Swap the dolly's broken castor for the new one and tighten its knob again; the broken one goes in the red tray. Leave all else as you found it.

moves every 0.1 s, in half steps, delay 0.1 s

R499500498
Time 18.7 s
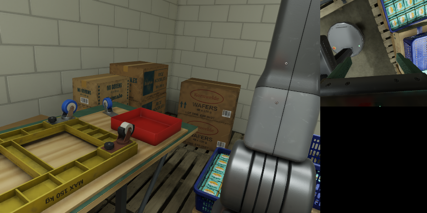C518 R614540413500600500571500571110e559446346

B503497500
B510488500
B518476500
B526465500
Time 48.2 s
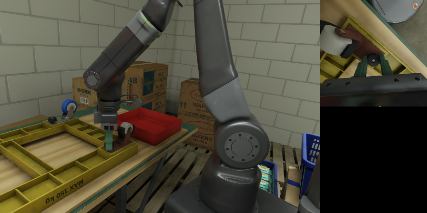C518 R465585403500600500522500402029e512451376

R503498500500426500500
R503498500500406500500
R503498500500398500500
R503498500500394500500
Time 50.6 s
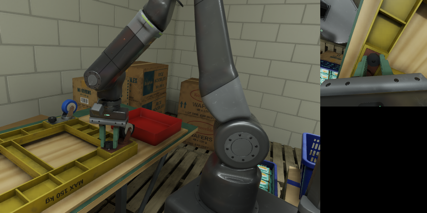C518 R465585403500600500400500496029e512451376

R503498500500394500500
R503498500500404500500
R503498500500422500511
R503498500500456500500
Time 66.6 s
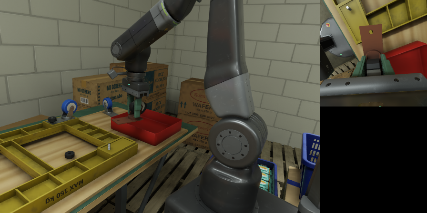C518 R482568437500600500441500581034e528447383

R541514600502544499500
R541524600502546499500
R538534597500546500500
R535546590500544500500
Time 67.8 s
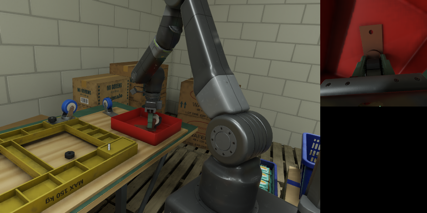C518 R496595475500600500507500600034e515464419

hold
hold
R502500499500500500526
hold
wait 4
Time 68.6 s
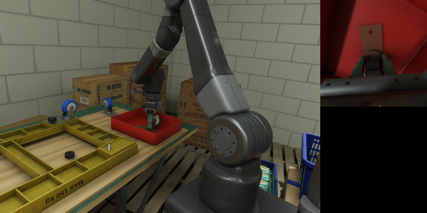C518 R496595475500600500507500600050e515464419

hold
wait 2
R499482498
R499462498
R499438496500502500500
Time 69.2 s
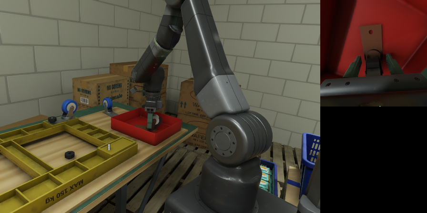C518 R496593475500600500507500600060e516464419

R492420496500506500500
R471418508500514500500
R448426521500522500500
R434440536500526500500
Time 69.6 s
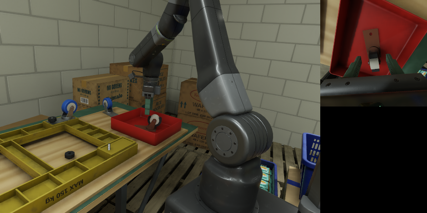C518 R491576476500600500515500599060e520458411

R427454547500526500500
R425466554500524500500
R423474558500524500500
R423482561501524502500
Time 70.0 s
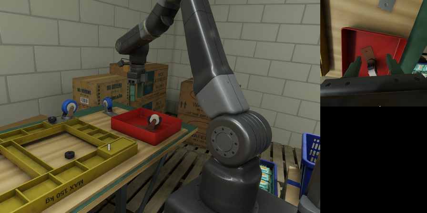C518 R475566487501600500534500594060e514462414

R424488562501524502500
R427494563500526500500
R425500564500526500500
R427506565501524502500
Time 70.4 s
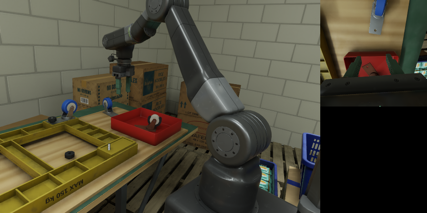C518 R458565501501600500552500586060e503473424

R428514564501524502500
R437530559501522502500
R451542551501520502500
R474538531501514502500
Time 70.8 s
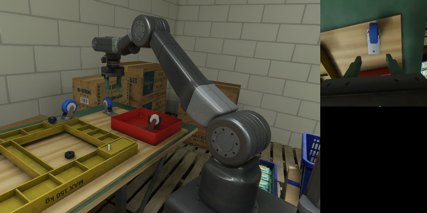C518 R443570515501600499566500575060e492494436

R493530511501508502500
R500514500
hold
hold
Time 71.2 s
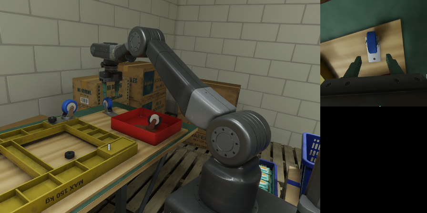C518 R441576518500600500570500571060e489502439

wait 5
R502498496
hold
hold
hold
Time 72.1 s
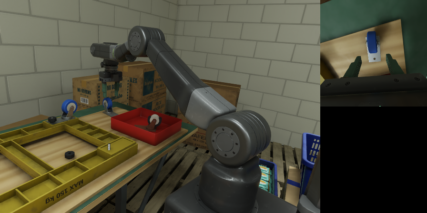C518 R441575518500600500570500572060e489502439

R497516502
R492534506
R491556507
R492564506
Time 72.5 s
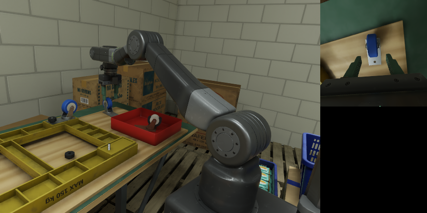C518 R439581519500600500570500572060e488505440

R497560502
R502548499
R503534498
R500522497
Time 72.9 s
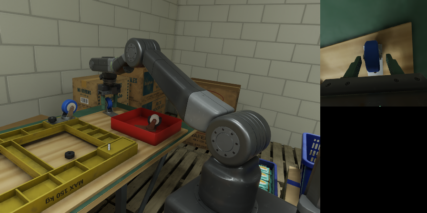C518 R439594519500600500570500572060e486511442

R499510498
hold
hold
R503498498500500500460
R503498498500500500460
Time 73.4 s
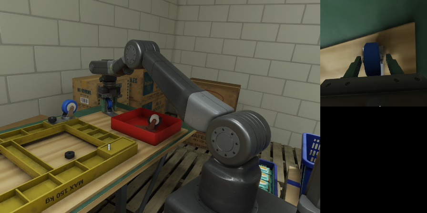C518 R439596519500600500570500572060e485513443

R502498499500500500460
hold
R502498499500500500460
R502498499500500500490
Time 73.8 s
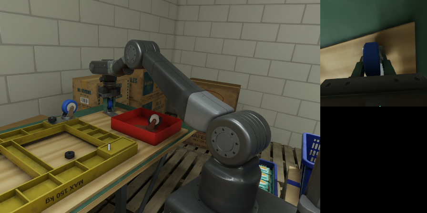C518 R439596519500600500570500572033e485513443

R502498499500500500490
R502498499500500500490
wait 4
R500482497500502500500
R502462493500504500500
R508440478501514502500
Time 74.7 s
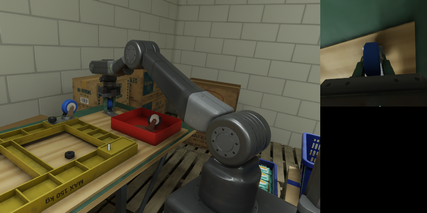C518 R439595519500600499570500571034e485513443

R515428458501526502500
R522428437500532500500
R528440419500534500500
R531454410500534500500
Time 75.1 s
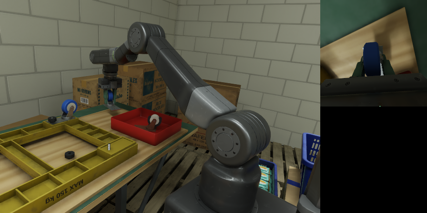C518 R442582511500600500581500558034e489496436

R531460404499534498500
R534468404499534498500
R533472403500534500500
R533476403500534500500
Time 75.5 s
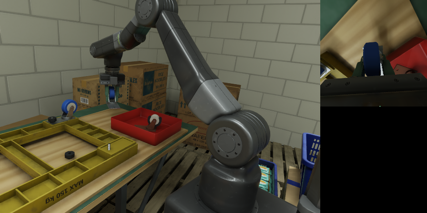C518 R449573491500600500594500535034e497476421

R533478403500534500500
R535482402500534500500
R535484402499534498500
R535486402499536498500
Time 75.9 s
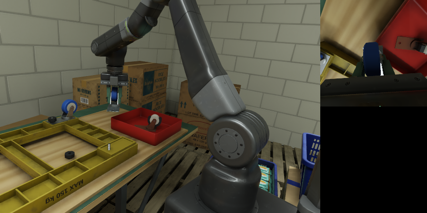C518 R456569469500600501600500509034e505462406

R535490402500536500500
R535492402500534500500
R535494402498534501500
R535500402498534501500
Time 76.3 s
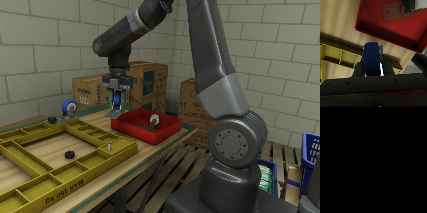C518 R463568447500600501598500482034e514453393

R535504402500534500500
R534510404500534500500
R532516411500532500500
R523526436499526498500
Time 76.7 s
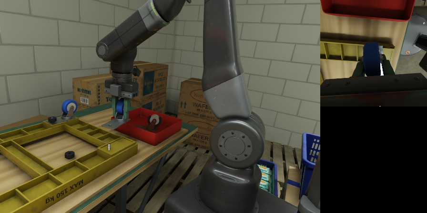C518 R471569426500600501590501457034e524448381

R514532463497518500500
R506530485
R502522496500502500500
R500510500
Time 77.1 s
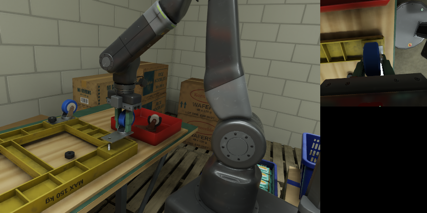C518 R474576416500600500583500444034e523448379

hold
hold
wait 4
R501498502
hold
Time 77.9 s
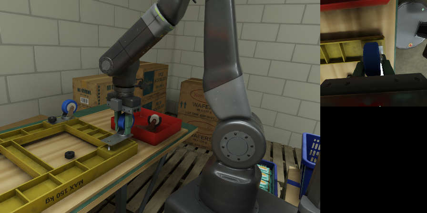C518 R474577416500600500583500444034e522448379

hold
hold
R503502500
R503508500
R502514499
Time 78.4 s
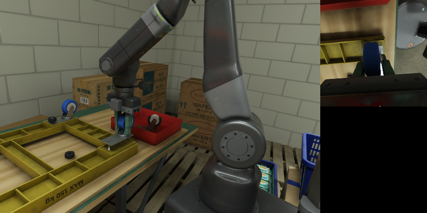C518 R474578416500600500583500444034e521449380

R502516499
R502516499
R503516500
R501514502
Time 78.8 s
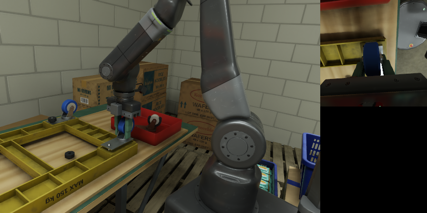C518 R474582416500600500583500444034e518450381

R500510500
R502506499
hold
hold
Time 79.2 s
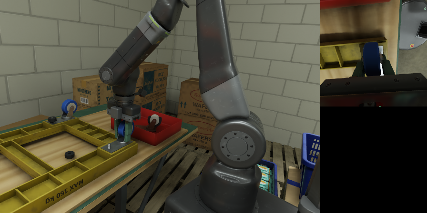C518 R474584416500600500583500444034e516451382

R502502499500500500521
hold
hold
hold
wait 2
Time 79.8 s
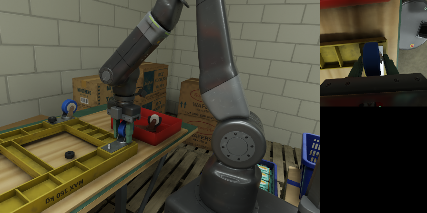C518 R474585416500600500583500444055e516451382

hold
hold
R503482500
R503462500500498500500
R502440499500492500500
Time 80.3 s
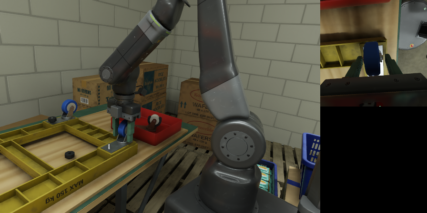C518 R474582416500600500583500444055e517450382

R499424498500478500497
R489414496500450500500
R474412493500422500500
R454422487500410500500
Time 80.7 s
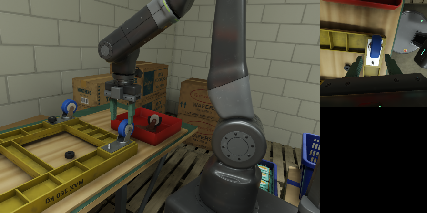C518 R472565416499600500595501470052e529446376

R435438482500406500496
R420462479499406498500
R410486476499406498500
R410512476500406500500
